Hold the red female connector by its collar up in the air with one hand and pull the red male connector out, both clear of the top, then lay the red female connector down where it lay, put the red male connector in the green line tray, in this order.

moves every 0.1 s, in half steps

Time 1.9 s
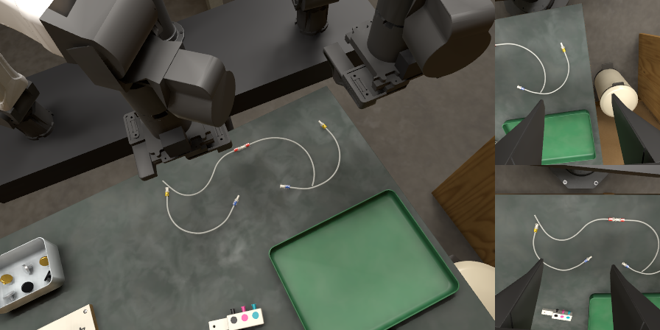C566 R460619317499600500594501535075 L530612336500600500594500535075

R500500500500500500460 L500500500500500500460
R499502504502504497460 L493504500497506500460
R498504509504510491460 L484508498496514502460
R495506516508518483473 L474514498492524504500
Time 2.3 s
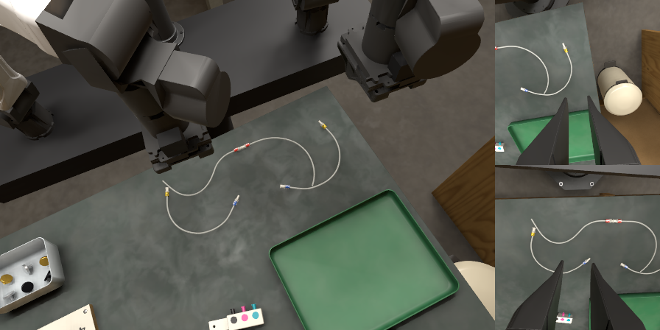C566 R460620318502600502595497531022 L528613336499600498596502529022

R494504521510524477500 L465518496489530504500
R493504522510528473500 L459522494486536505500
R494504525512528471500 L458522493486536505500
R494506525512528471500 L459524494486538505500
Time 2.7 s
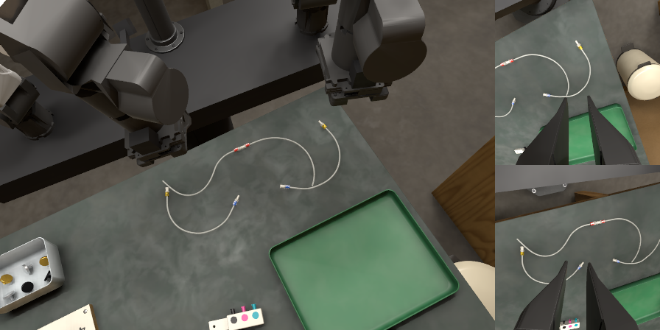C566 R459622323522597507597477512022 L520618335494599491600507506022

R492508524512528471500 L458524496487538508500
R492508524512530474500 L458522496487538508500
R492508524512530474500 L456522495486536505500
R492506524512528474500 L456522495486536505500
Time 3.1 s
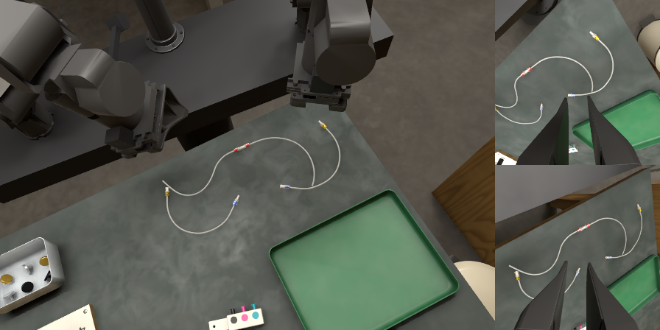C566 R458623327541591508591459491022 L512622334486598484597510479022

R490506523513528472500 L458524496486538505500
R492506524512528474500 L458524496488538506500
R492506524510528473500 L456522495488538506500
R491506518510524477500 L456522495485536506500
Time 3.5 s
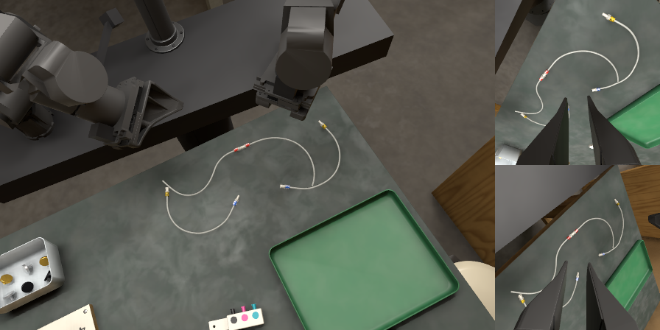C566 R456624332559580505578445471022 L503627333478596481588511454022

R492506514508518483500 L456522495485538506500
R496504509504510491500 L458522496486538505500
L456522495486538505500
R499500502501502498500 L457528498488538506500
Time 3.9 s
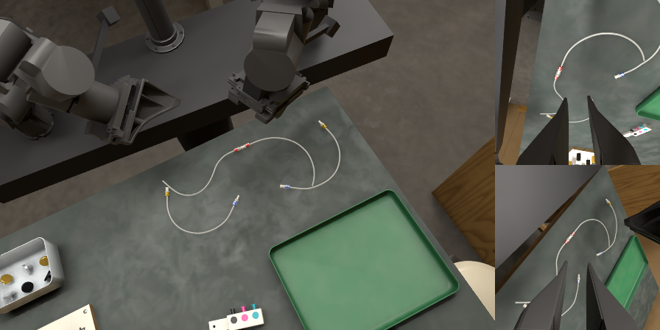C566 R456625333564577504573441464022 L495631332469593478573509432022

L460530497488538506500
L460536497488536506500
L461542498488536506500
R499502502 L463554500488538506500
